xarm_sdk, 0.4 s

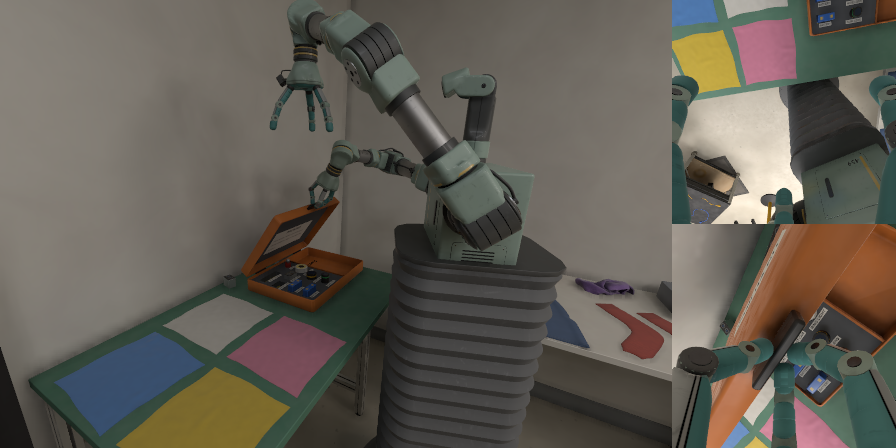R 497 -378 341, 42 -16 -89, -84 31 -45, 13, tips 0 -19 145, 10 6 144, -10 6 144. L 453 -1 636, 0 0 -100, 0 -100 0, 142, tips 0 82 147, 71 -41 147, -71 -41 147. Base. Camera 246 818 622, 13 -95 -28, -99 -15 4
right.set_servo_cartesian([496.6, -378.3, 341.1, -153.1, 0.0, -110.3])
right.set_gripper_position(76)
right.move_thumb(0.0, -19.0, 145.2)
right.move_index(10.2, 6.2, 144.2)
right.move_middle(-10.4, 6.3, 144.1)
left.set_servo_cartesian([452.6, -0.8, 636.2, -179.9, 0.1, 0.0])
left.set_gripper_position(850)
left.move_thumb(0.0, 82.0, 146.6)
left.move_index(71.1, -41.0, 146.5)
left.move_middle(-71.1, -41.0, 146.5)
base.move(0.0, 0.0, 0.0)

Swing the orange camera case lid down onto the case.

right.set_servo_cartesian([495.7, -378.0, 339.6, -152.9, 0.1, -110.3])
right.set_gripper_position(175)
right.move_thumb(0.0, -23.4, 146.9)
right.move_index(19.5, 11.7, 146.7)
right.move_middle(-19.6, 11.3, 146.6)
left.set_servo_cartesian([453.0, -0.9, 636.2, -179.9, 0.2, 0.0])
base.move(0.0, -0.1, 0.0)
